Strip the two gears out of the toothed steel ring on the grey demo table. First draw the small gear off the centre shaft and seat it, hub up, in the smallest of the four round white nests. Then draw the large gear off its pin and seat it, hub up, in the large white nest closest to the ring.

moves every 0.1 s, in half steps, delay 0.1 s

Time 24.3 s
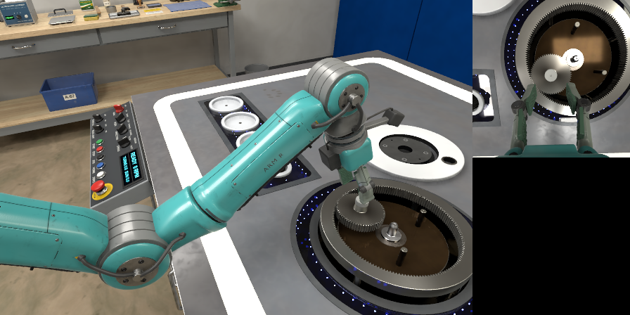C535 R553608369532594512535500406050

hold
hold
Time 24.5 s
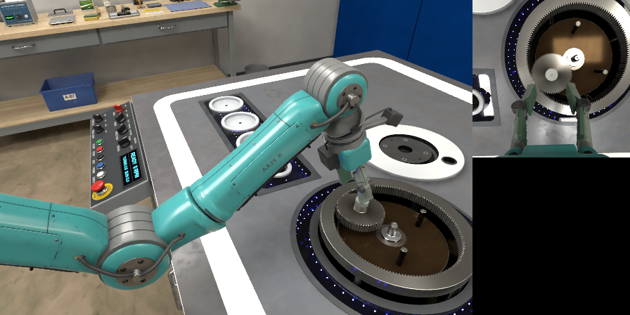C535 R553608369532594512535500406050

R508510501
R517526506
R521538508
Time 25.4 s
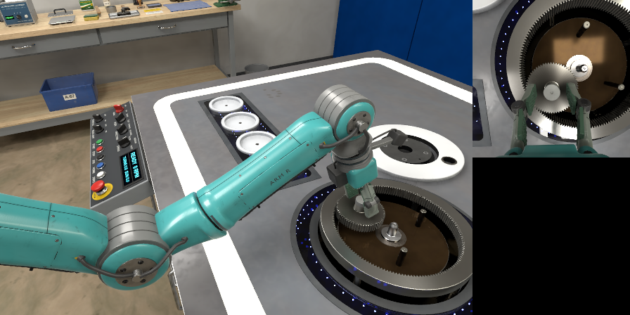C535 R559620371532594512535500406050

R498496498500500500460
R498498498500500500460
R498498498500500500460
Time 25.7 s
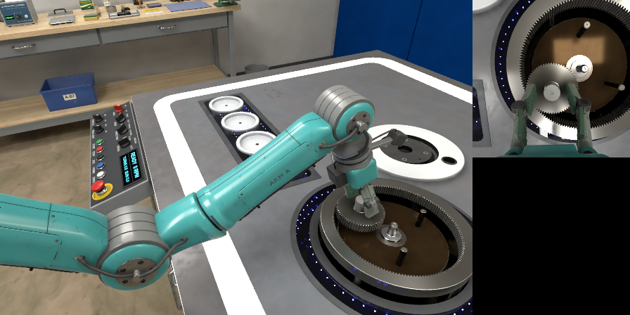C535 R559620371532594512535500406050

hold
R498496500500500500460
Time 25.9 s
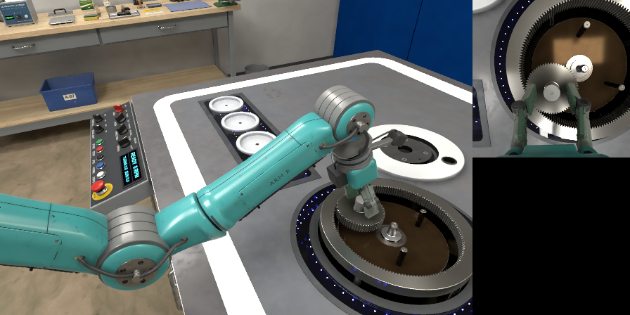C535 R559620371532594512535500406039

R498496500500500500469
hold
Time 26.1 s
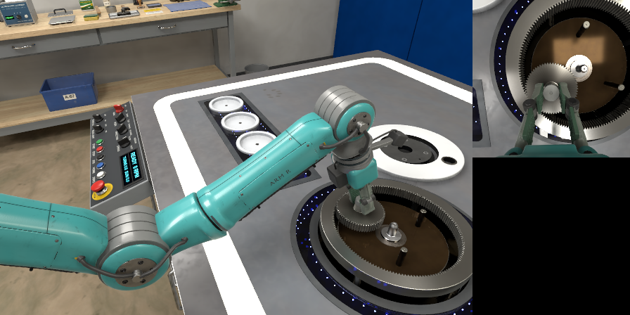C535 R559620371532594512535500406025

hold
hold
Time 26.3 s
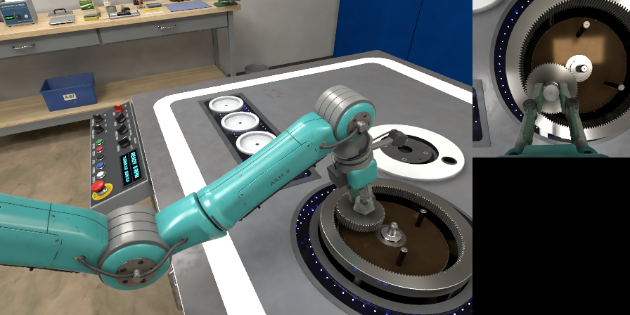C535 R559620371532594512535500406025

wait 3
R496482500
R496464500
R496442500
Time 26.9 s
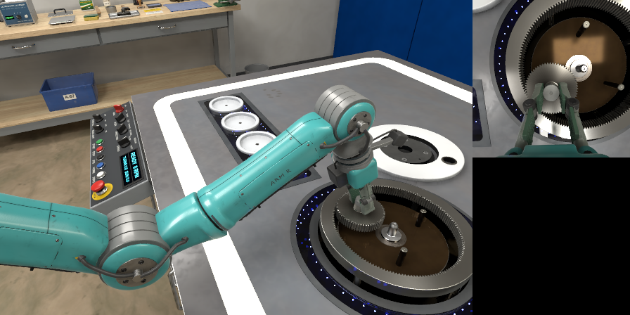C535 R559619370532594512535500406025

R496430504
R490426521
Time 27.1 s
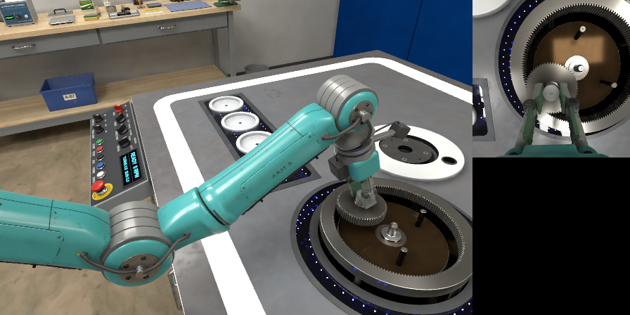C535 R559613371532594511535500406025

R484438540502496498500
R479462565502492498500
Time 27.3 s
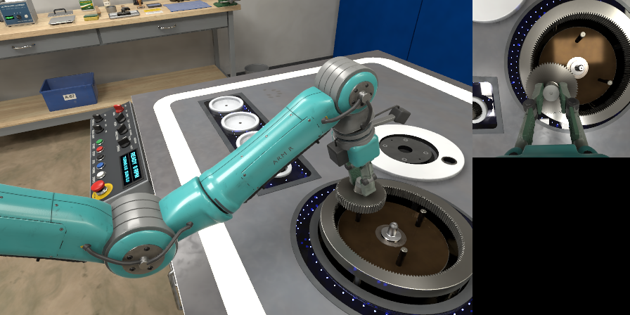C535 R557608374531594512535500406025

R471484586500488500500
R466488596500486500500
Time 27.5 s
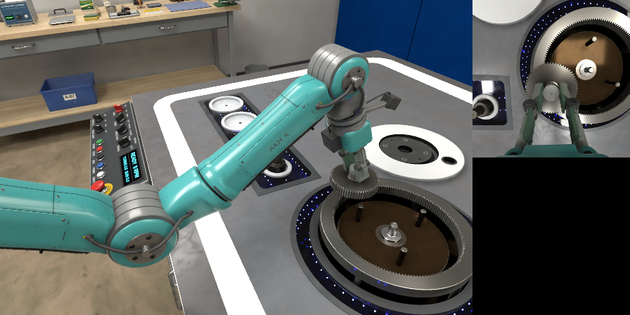C535 R554606385531594513540500408025

R466486596502484498500
R466488596502484498500
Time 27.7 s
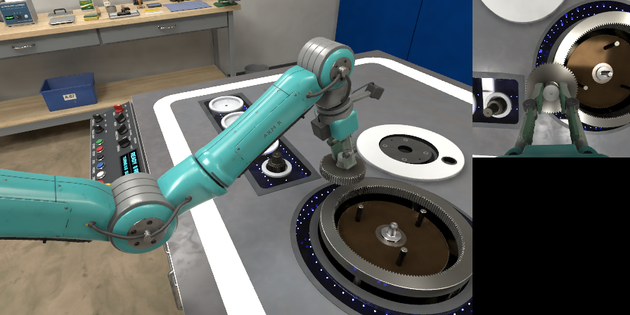C535 R552606393530594515544500410025

R467488598500484498500
R467488598500486500500
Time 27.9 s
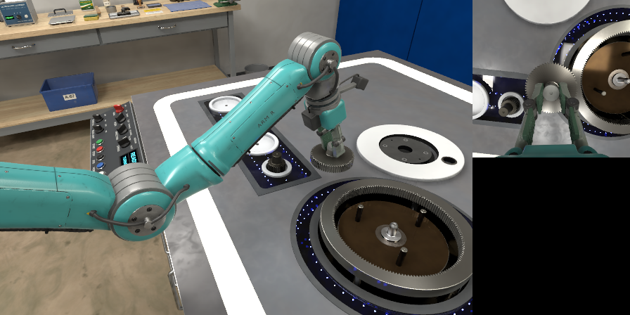C535 R549606404529594517549500413025

R464488597502486500500
R458490593502484500500
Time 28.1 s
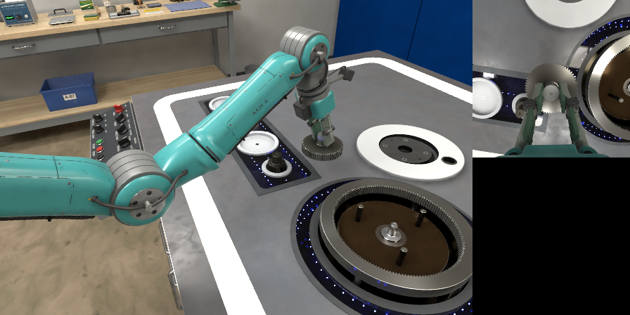C535 R545606418528594519555500416025

R452492592502484498500
R443496585500486498500
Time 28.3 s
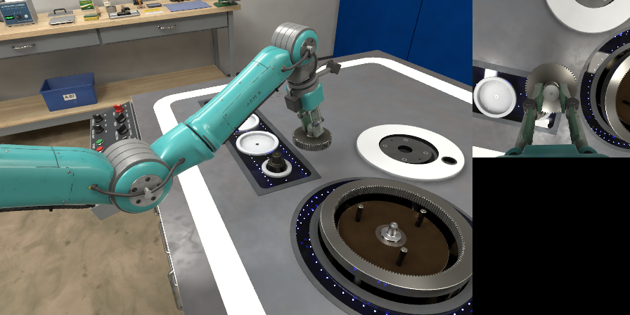C535 R541606426527594520559500419025

R434498576500486500500
R423504567502484500500
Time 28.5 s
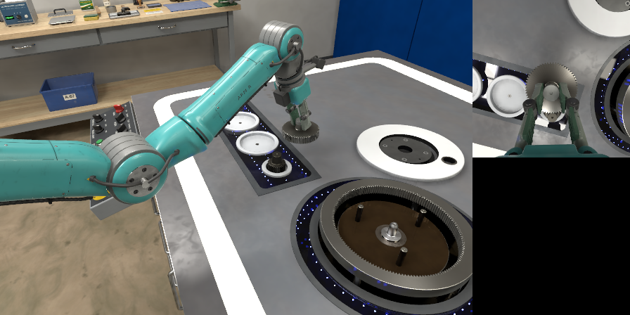C535 R533607437526594522564500423025

R416508558502484500500
R413510548500486500500
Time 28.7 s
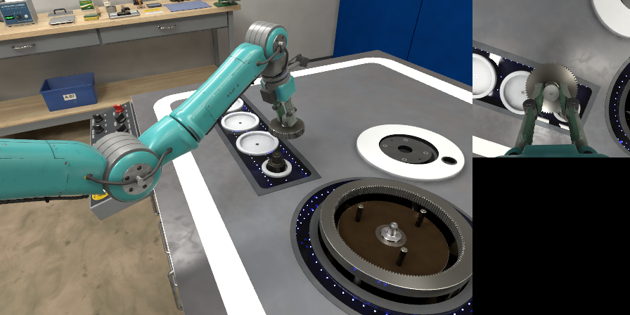C535 R526609443525594523568500427025

R416514542500486500500
R433526532500490500500
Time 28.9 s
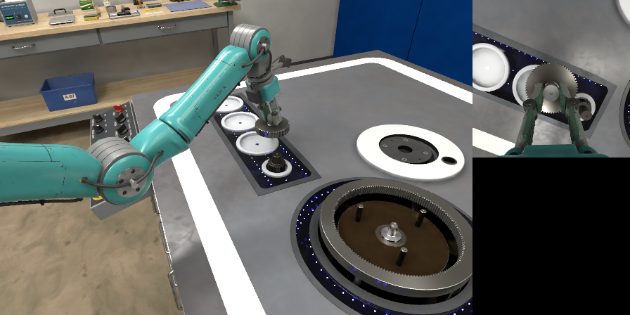C535 R515612449523594525573500431025

R456534521
R477532509
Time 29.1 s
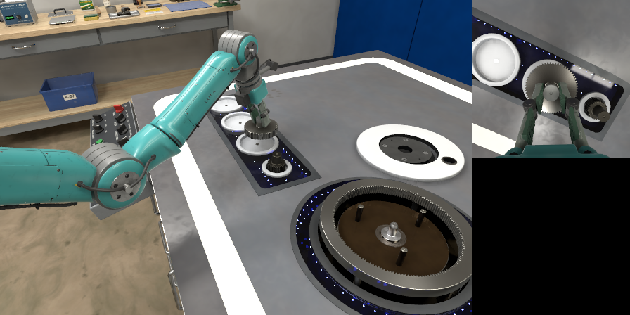C535 R510617452523594525574500432025

R490520501
R498506496
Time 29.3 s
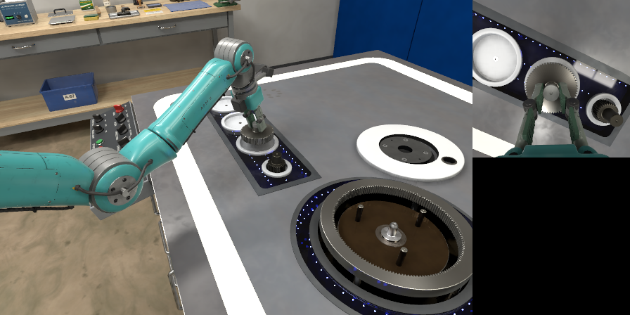C535 R509620453523594525574500432025

hold
hold
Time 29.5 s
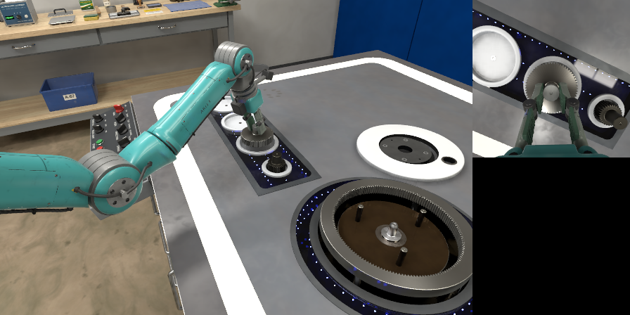C535 R509621453523594525574500432025

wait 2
R500490496
R502490496
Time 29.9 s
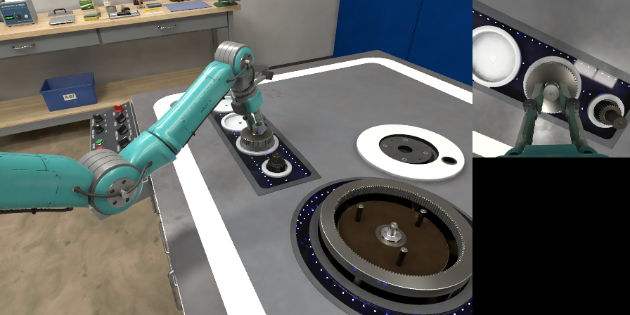C535 R509621452523594525574500432025

hold
hold
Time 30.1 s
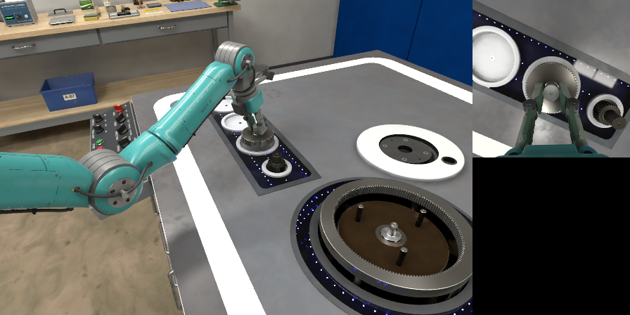C535 R509621452523594525574500432025

hold
R498492496
R498496498
R498498498
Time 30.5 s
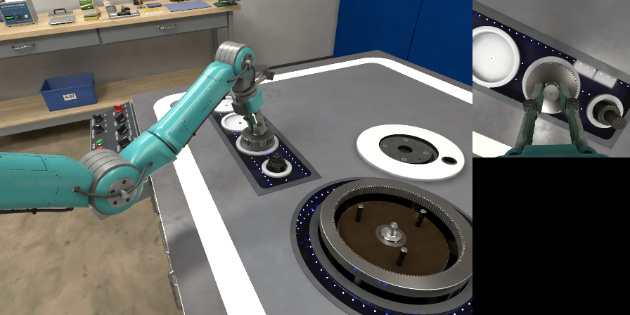C535 R509621452523594525574500432025

R496500498
R496500498
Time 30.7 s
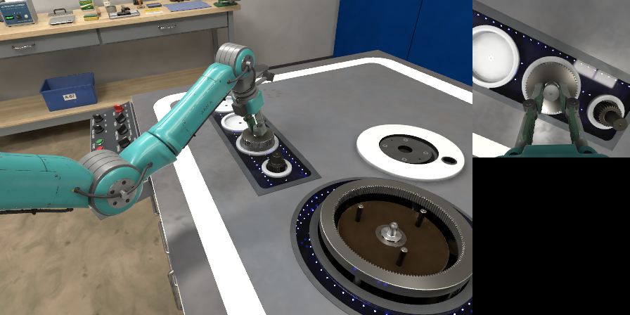C535 R509622452523594525574500432025

R498500498
R498500498
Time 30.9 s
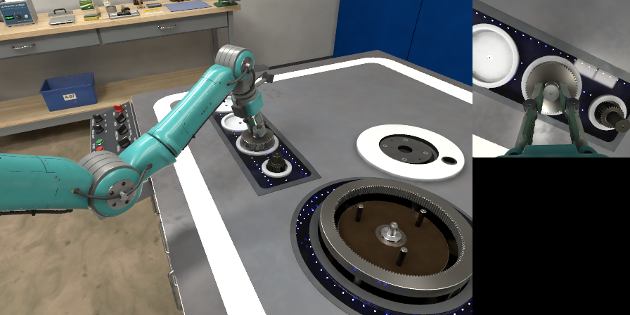C535 R509623452523594525574500432025

R498502496
R498500498
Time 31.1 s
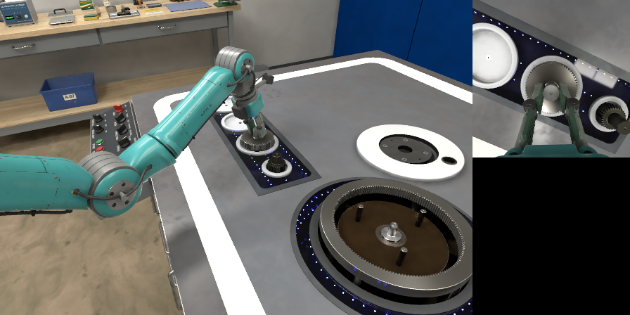C535 R509624452523594525574500432025

R498500498
R498504498502500500525
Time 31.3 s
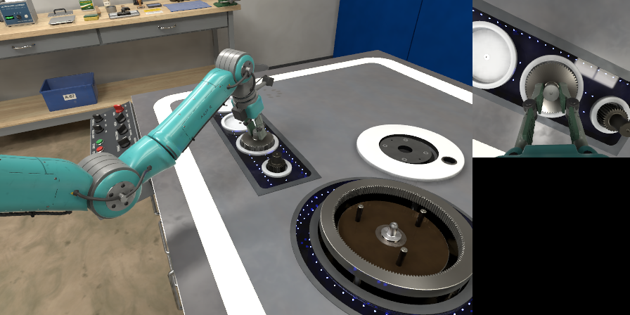C535 R509626452523594525574500432025

hold
R500500498500500500500
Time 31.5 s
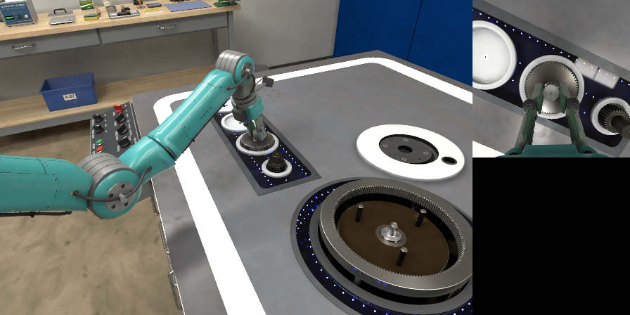C535 R509626452523594525574500432025

hold
hold
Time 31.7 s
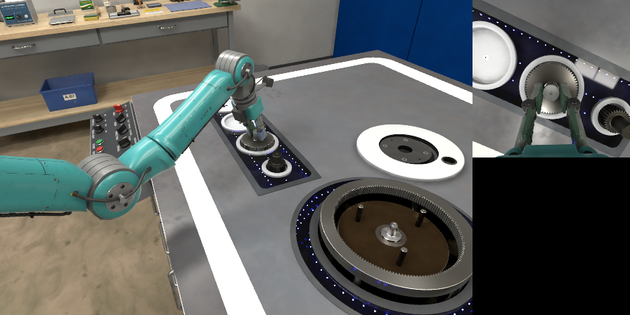C535 R509626452523594525574500432041

hold
hold
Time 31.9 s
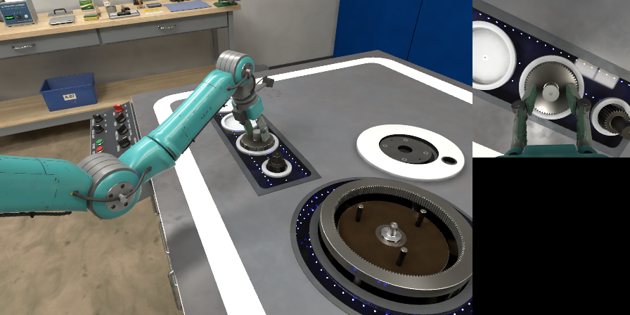C535 R509626452523594525574500432050

R498498498
hold
R498498498
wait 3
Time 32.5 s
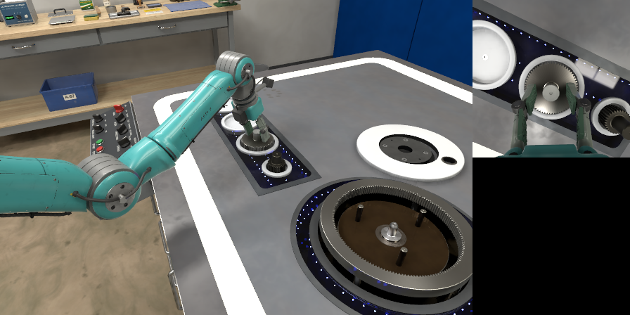C535 R509626452523594525574500432050

R498498498
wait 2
R498496500
hold
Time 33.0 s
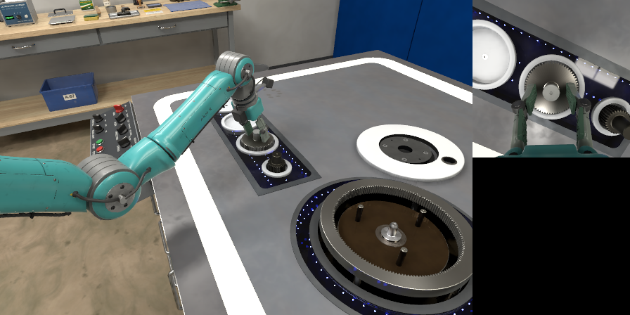C535 R509626452523594525574500432050

hold
R498488498
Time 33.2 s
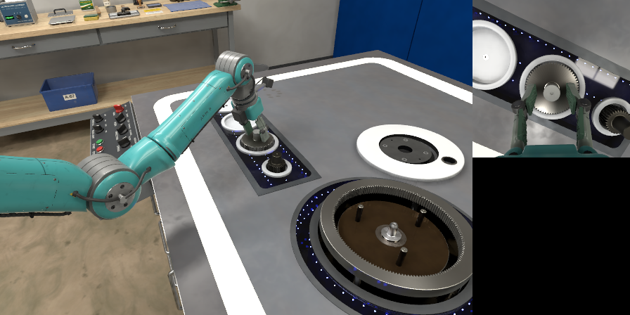C535 R509626452523594525574500432050

R498474498
R498454496
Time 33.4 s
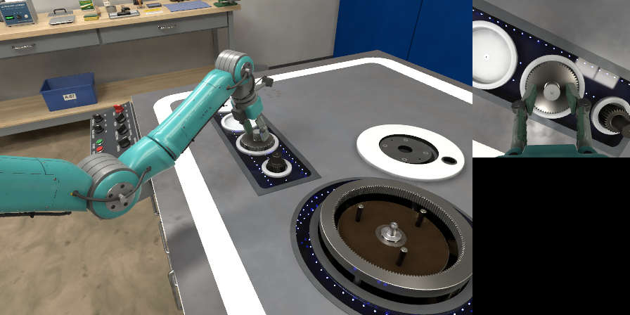C535 R509624452523594525574500432050

R495438494
R489428487
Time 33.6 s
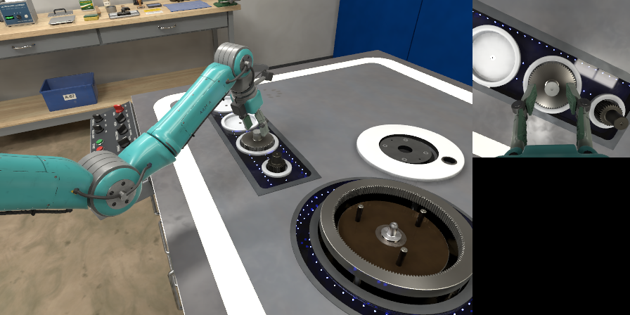C535 R508618452523594525574500432050

R479428476
R477440470
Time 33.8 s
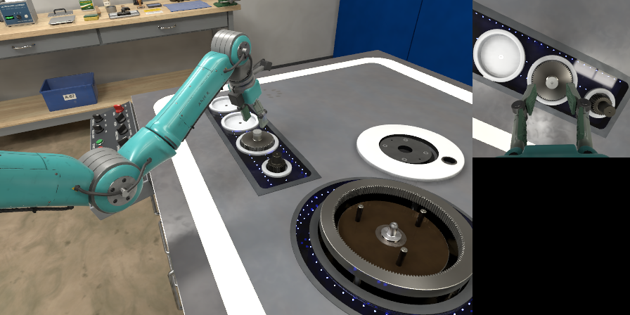C535 R506610450523594526574500432050

R477452472
R482464480
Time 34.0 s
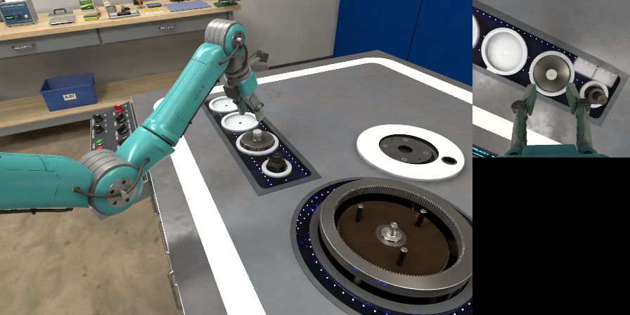C535 R504605447523594526574500432050

R486476485
R491486491
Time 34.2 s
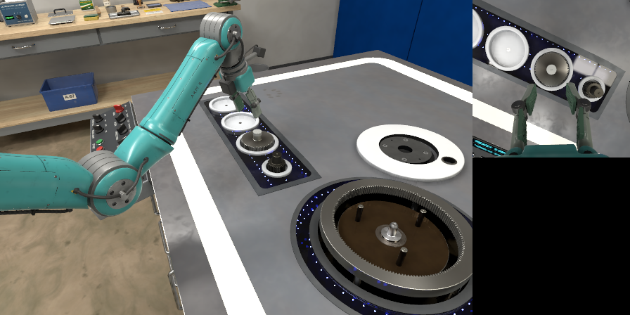C535 R503602446523594526574500432050

hold
hold
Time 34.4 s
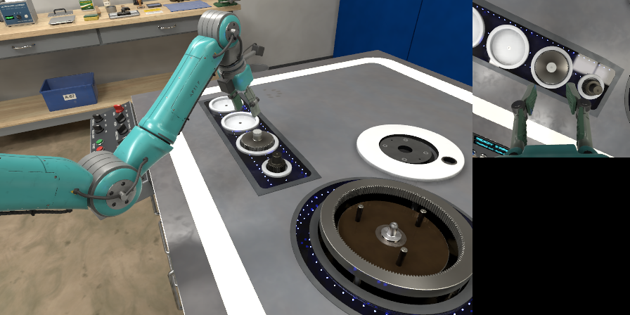C535 R502601445523594525574500432050

hold
hold
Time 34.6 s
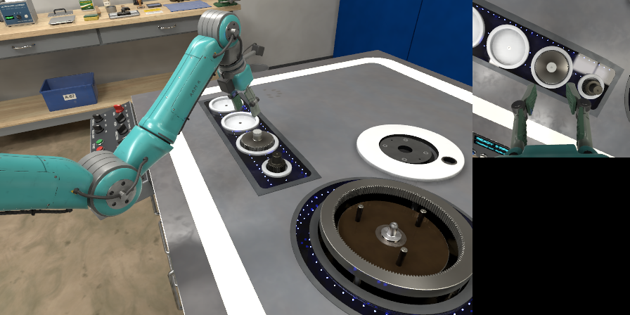C535 R502601445523594525574500432050

hold
hold
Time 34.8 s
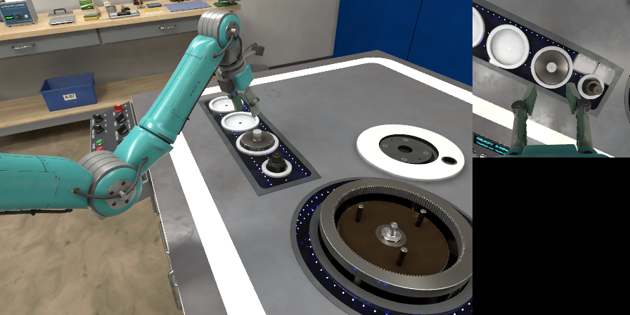C535 R502601445523594525574500432050

hold
hold
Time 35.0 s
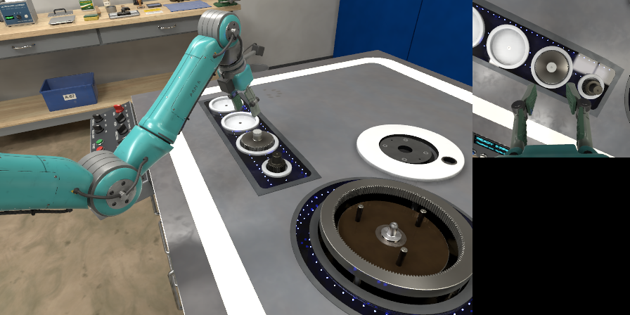C535 R502601445523594525574500432050

hold
hold
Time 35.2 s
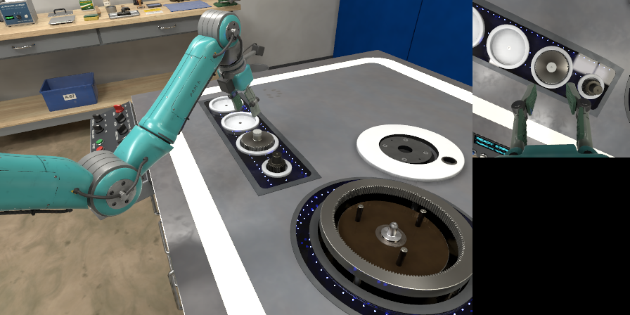C535 R502601445523594525574500432050

done
